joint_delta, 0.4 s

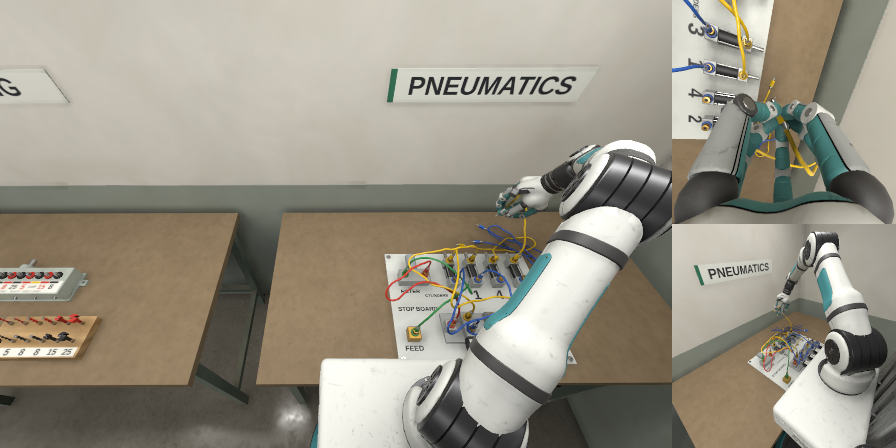R joints 40 47 73 26 63 -15, 627 -350 278, 26 30 -92, 79 -61 2, 11, tips 0 -17 145, 9 -5 146, 8 7 145, -9 8 145, -12 -5 146. Torso joints 842. Base. Camera 20 184 934, 64 0 -77, 0 -100 0

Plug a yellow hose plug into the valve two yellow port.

R585408680595473065529t500533472i456517446m472465449r529464449l545516448 B500500500
